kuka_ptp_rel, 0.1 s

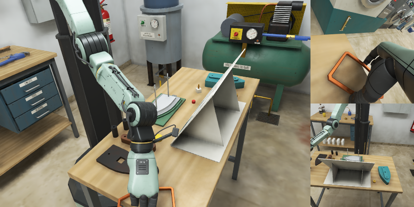R joints -31 38 40 -26 -54 42, 709 311 833, -7 -7 -100, 100 -3 -6, 61, tips 18 -1 148, 19 105 150, 8 52 83, -13 49 74. Torso joints 758. Base. Camera 1120 352 1433, -84 0 -54, 5 100 -7

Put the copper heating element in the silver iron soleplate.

PTP_REL {A1 -0.01, A2 -0.03, A3 0.08, A4 0.00, A5 -0.04, A6 -0.01}
GRIP(46.0)
SET_middle({middle_x 0.0, middle_y 0.1, middle_z -2.3})
SET_ring({ring_x 0.0, ring_y 1.0, ring_z -1.2})
